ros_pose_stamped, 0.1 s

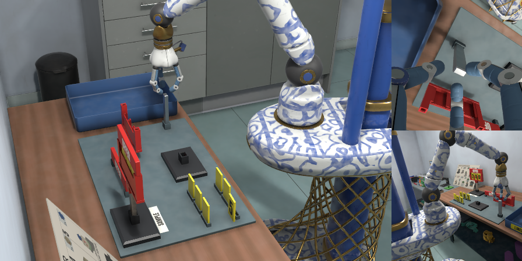R 484 -117 958, 0 0 -100, -26 97 0, 31, tips 0 -27 145, 19 11 145, -19 11 145. Base. Camera 521 1517 1833, -7 -84 -54, -100 9 0
pose: {position: {x: 0.4840, y: -0.1175, z: 0.9583}, orientation: {x: 0.130, y: -0.991, z: -0.001, w: 0.001}}
gripper: {position: 0.0308}
thumb: {thumb_x: 0.0000, thumb_y: -0.0267, thumb_z: 0.1455}
index: {index_x: 0.0187, index_y: 0.0110, index_z: 0.1453}
middle: {middle_x: -0.0188, middle_y: 0.0110, middle_z: 0.1453}
base: {forward: 0.0000, left: 0.0000, turn_left: 0.000}

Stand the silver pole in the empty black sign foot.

pose: {position: {x: 0.4851, y: -0.1172, z: 0.9274}, orientation: {x: 0.134, y: -0.991, z: 0.002, w: 0.001}}
gripper: {position: 0.0306}
thumb: {thumb_x: 0.0000, thumb_y: -0.0262, thumb_z: 0.1461}
index: {index_x: 0.0181, index_y: 0.0107, index_z: 0.1460}
middle: {middle_x: -0.0181, middle_y: 0.0107, middle_z: 0.1460}
